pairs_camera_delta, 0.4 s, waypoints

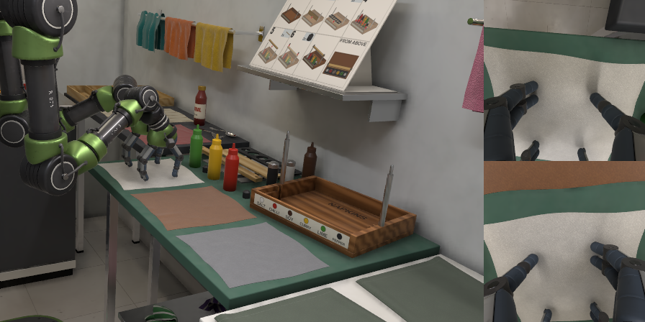R -244 37 1586, -11 95 28, -85 6 -52, 79, tips 0 -49 145, 12 47 147, -12 47 147. L -313 -3 1692, -11 95 28, 85 -5 53, 79, tips 0 48 146, 12 -47 147, -12 -47 147. Base. Camera 532, 10 -95 -28

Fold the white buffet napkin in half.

R: position x=+0 y=+3 z=+2 thumb thumb_x=+0 thumb_y=+0 thumb_z=+0 index index_x=+0 index_y=+0 index_z=+0 middle middle_x=+0 middle_y=+0 middle_z=+0 | L: position x=+0 y=+5 z=+2 grip=+1 thumb thumb_x=+0 thumb_y=+0 thumb_z=+0 index index_x=+0 index_y=-1 index_z=+0 middle middle_x=+0 middle_y=-1 middle_z=+0 | base forward=+0 left=+0 turn_left=+0.0
